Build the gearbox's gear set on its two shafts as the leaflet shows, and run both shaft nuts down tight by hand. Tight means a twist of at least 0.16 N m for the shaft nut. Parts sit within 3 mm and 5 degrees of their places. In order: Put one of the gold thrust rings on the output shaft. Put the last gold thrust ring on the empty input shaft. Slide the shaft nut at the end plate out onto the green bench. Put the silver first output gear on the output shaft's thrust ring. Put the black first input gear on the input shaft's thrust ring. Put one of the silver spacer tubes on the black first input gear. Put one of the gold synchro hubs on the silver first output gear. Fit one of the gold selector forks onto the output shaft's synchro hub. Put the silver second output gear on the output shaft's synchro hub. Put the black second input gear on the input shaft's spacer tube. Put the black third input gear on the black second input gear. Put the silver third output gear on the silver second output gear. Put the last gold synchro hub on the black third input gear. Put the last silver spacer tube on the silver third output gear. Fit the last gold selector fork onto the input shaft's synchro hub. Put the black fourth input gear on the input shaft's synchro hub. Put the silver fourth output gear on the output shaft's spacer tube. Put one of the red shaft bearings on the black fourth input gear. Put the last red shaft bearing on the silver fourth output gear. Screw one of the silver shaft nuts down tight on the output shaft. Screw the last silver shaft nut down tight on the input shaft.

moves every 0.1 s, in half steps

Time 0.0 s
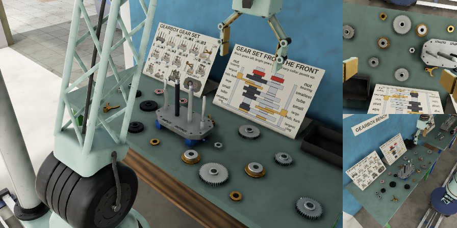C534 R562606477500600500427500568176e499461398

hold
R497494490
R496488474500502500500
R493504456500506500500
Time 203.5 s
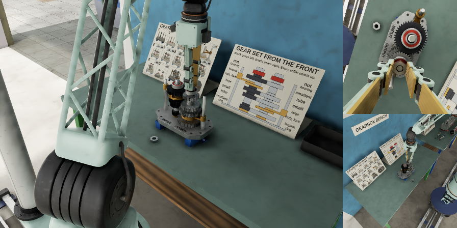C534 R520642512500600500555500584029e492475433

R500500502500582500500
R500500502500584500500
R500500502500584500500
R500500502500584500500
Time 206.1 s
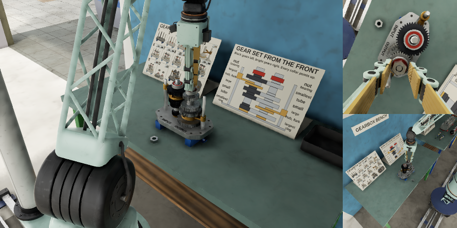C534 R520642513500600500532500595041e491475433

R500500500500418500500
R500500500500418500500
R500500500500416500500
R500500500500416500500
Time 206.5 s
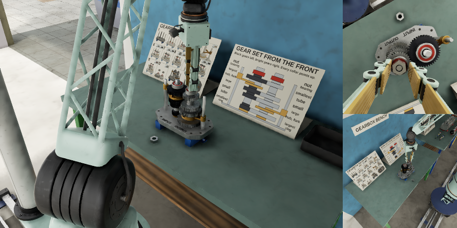C534 R520642513500600500471500596041e491475433

R500500500500418500500
R500500500500418500500
R500500500500418500500
R500500500500418500500
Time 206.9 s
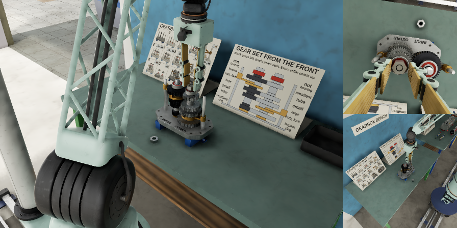C534 R520642513500600500421500562041e491475433

R500500500500416500500
R500500500500416500500
R500500500500418500500
R500500500500418500500
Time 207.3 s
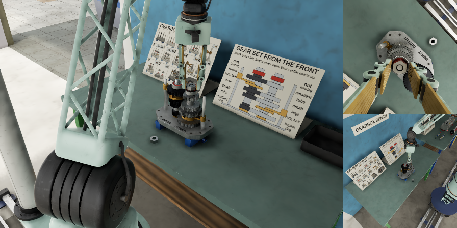C534 R520642513500600500400500505041e491475432

R500502500498416500500
R500500500500416500500
R500500500500418500500
R500498500500418500500
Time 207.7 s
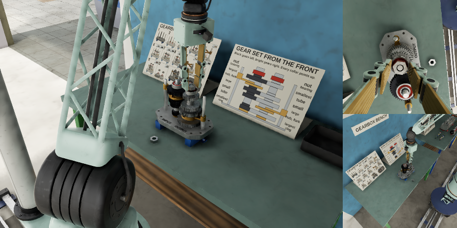C534 R520642513500600500416500446041e492475433

R500500500500418500500
R500500500500418500500
R500500500500418500500
R500500500500416500500
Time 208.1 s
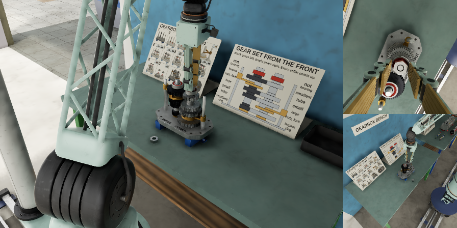C534 R520642513500600500462500407041e492475433

R500500500500416500500
R500500500500418500500
R500500500500418500500
R500500500500418500500
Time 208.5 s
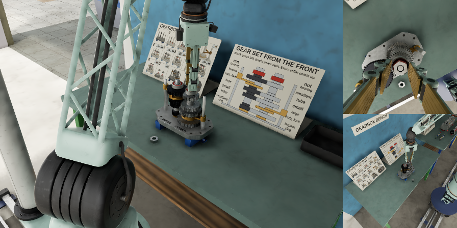C534 R520642513500600500522500403041e491475433

R500500500500436500500
R500500500500468500500
hold
hold
R500500500500500500478
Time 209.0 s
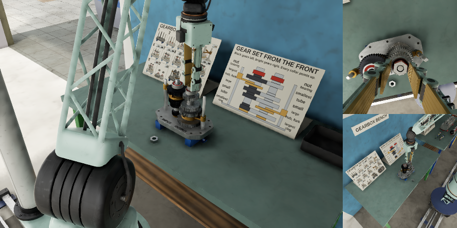C534 R520642513500600500543500410041e491475433

hold
hold
hold
hold
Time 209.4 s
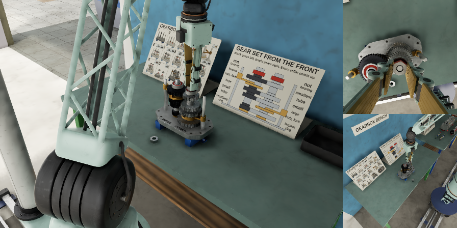C534 R520642512500600499543499410029e491475433

hold
R500500502502520500500
R500500502502552500500
R500500502500576500500
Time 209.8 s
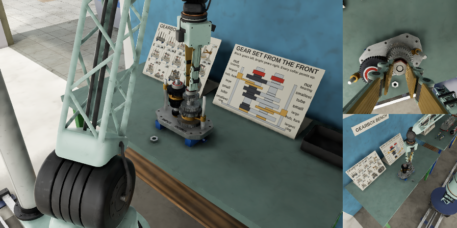C534 R520642512500600500527500404029e491475433

R500500502500582500500
R500500502502584500500
R500500502502584500500
R498500502500584500500
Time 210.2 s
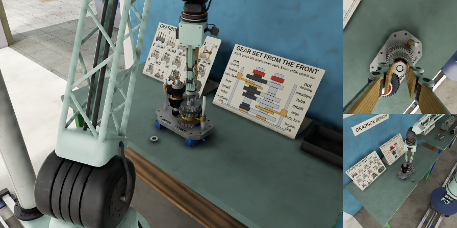C534 R520642512500600500468500405029e492475433

R498500502502584500500
R500500502502584500500
R500500502500584500500
R500500502500584500500
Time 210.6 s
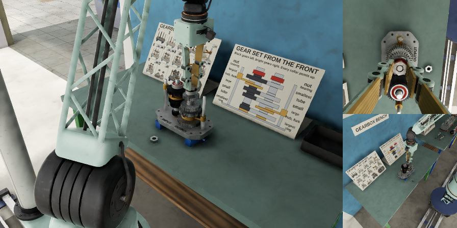C534 R520642512500600500419500442029e492475433

R498500504500584500500
R500500504500584500500
R500500504500584500500
R500500504500584500500
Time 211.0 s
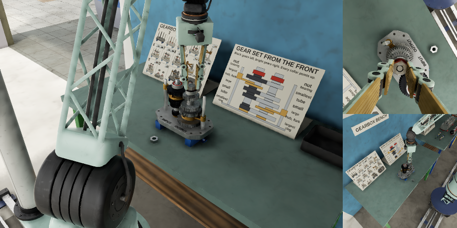C534 R520642512500600500400500499029e492475433

R500500504500584498500
R500500504500584498500
R500500504500584500500
R500500502502584500500
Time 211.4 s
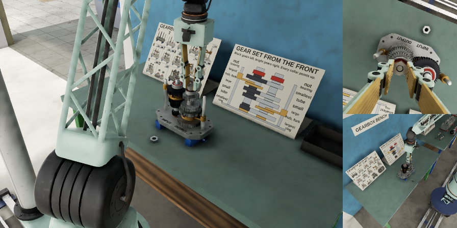C534 R520642512500600499418500557029e492475433

R500500502502584498500
R500500504500584500500
R500500504500584500500
R500500502500584500500
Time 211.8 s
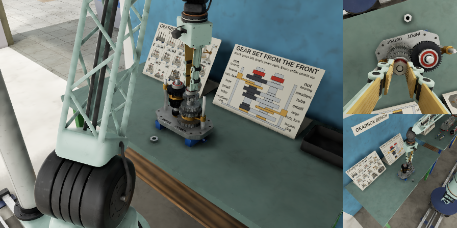C534 R520642512500600500467500594029e492475433

R500500502502582500500
R500500502500584498500
R500500502500584498500
R500500502500584500500
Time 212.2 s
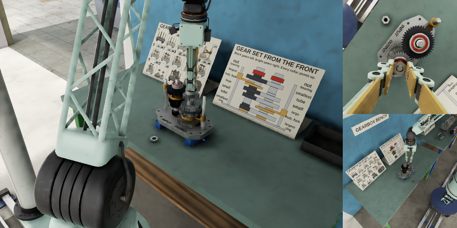C534 R520642512500600499527501596029e491475433

R500500502502582500500
R500500502502582500500
R500500502502582500500
R500500502502584500500
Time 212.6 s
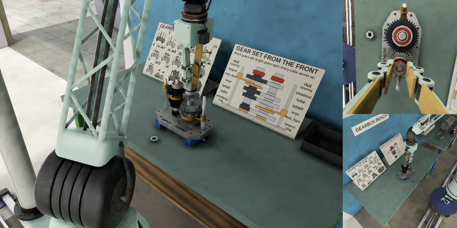C534 R520642512500600499578500563029e492475433

R500500502502584500500
R500500502500584500500
R500500502500582500500
R500500502502564498500
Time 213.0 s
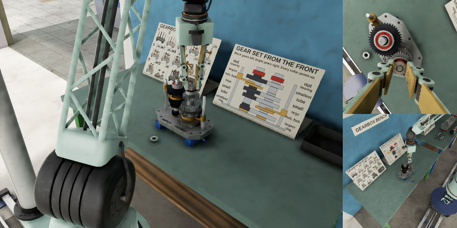C534 R520642512499600500600501506029e492475433

R500500502502532498500
hold
R500500502500500500500
hold
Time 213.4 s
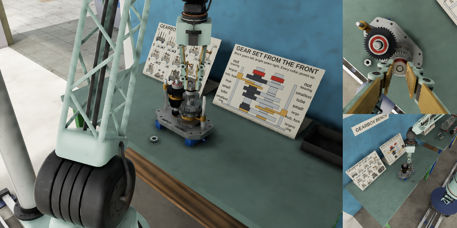C534 R520642512500600500600500492029e492475433

hold
R500500502500498500515
R500500502500498500512
hold
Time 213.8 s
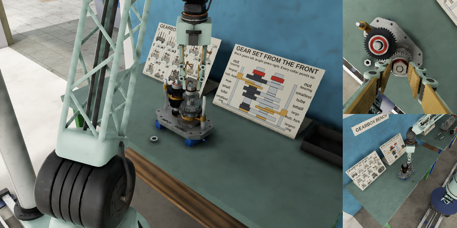C534 R520642513500600500600500492042e492475433

hold
R500500500500482500500
R500500500500450500500
R500500500500426500500
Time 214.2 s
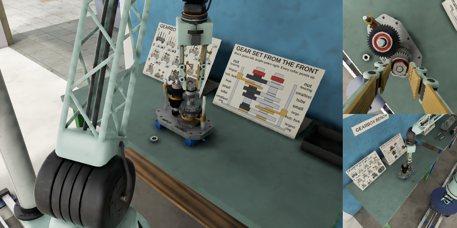C534 R520642513500600500599500516041e492475433

R500500500500416500500
R500500500500416500500
R500500500500416500500
R500498500500418500500
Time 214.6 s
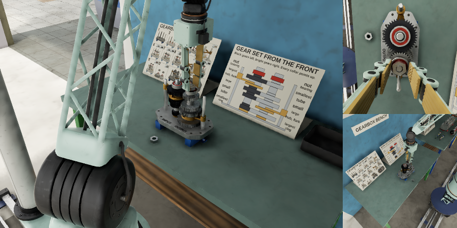C534 R520642513500600500571500570041e492475433

R500500500500418500500
R500500500500416500500
R500500500500416500500
R500500500500418500500
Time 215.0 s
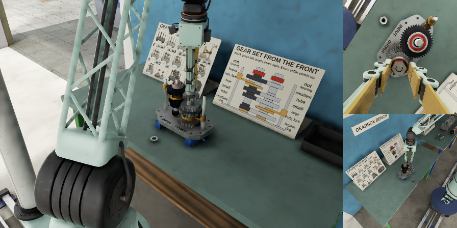C534 R520642513500600500517500599041e491475433

R500500500500418500500
R500500500500418500500
R500500500500418500500
R500500500500416500500
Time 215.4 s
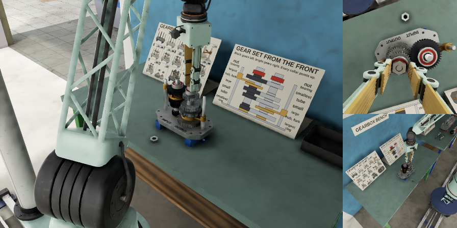C534 R520642513500600500457500590041e491475433

R500500500500416500500
R500500500500418500500
R500500500500418500500
R500500500498416500500
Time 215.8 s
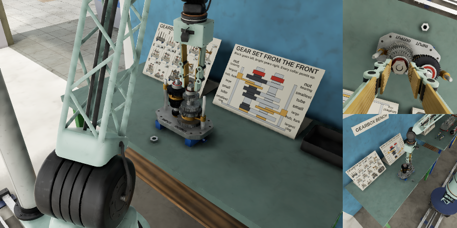C534 R520642513500600500413500549041e491475433

R500500498498418500500
R500500500500418500500
R500500500500418500500
R500500500500418500500
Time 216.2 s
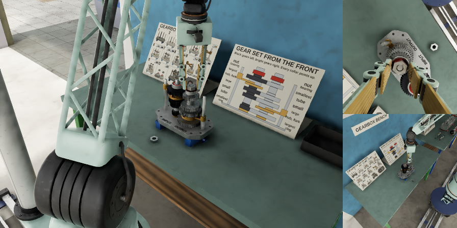C534 R520642513500600500401500490041e491475433

R500500500500418500500
R500500500500416500500
R500500500500416500500
R500500502500418500500
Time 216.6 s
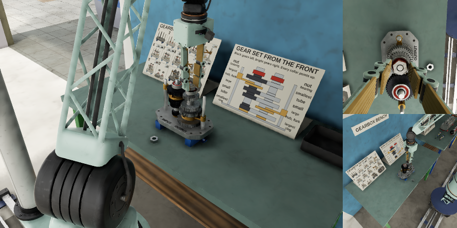C534 R520642513500600500425500434041e491475433

R500500500500418500500
R500500500500418500500
R500500500500416500500
R500500500500416500500
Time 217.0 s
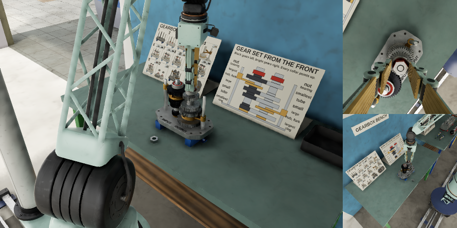C534 R520642513500600500477500403041e491475433

R500500500500418500500
R500500500500418500500
R500500500500418500500
R500500500500434500500
